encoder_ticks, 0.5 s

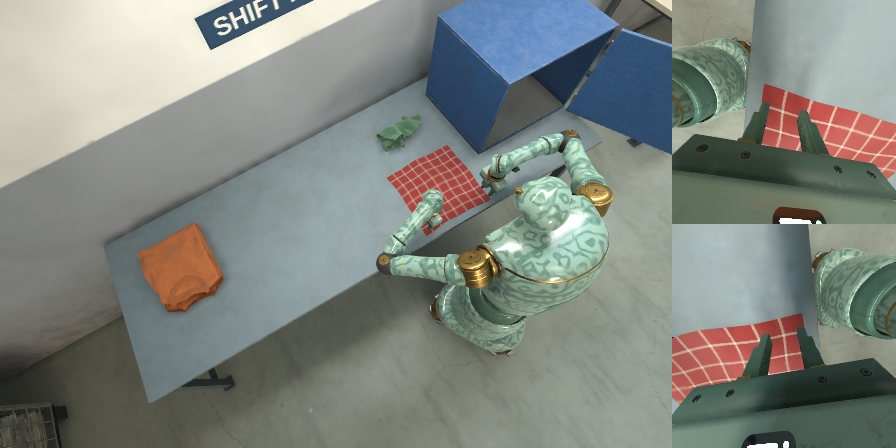R joints 83 37 -82 126 115 -117 36, 390 -118 52, -1 1 -100, -100 -1 1, 36. L joints 64 47 -60 130 121 -134 34, 392 193 52, -1 -1 -100, 100 2 -1, 40. Torso joints 243. Base. Camera -42 685 1547, 39 -9 -92, -47 -88 -11
2994,2467,1113,3480,3360,716,2458,36,2775,2585,1370,3526,3422,524,2438,40,243,0,0,2048

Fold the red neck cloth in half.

2937,2462,1109,3464,3286,734,2431,36,2696,2576,1394,3509,3337,541,2387,40,243,0,0,2048
